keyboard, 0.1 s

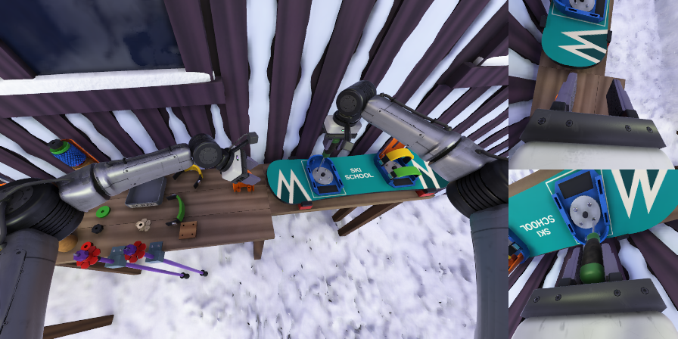R 271 439 417, 0 100 -1, -100 0 1, 29. L -5 454 306, 70 71 8, 11 0 -99, 50. Base. Head -6 55. Camera 661, 0 82 57, 100 0 0

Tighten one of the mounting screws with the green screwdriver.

R> s1 e12 x28
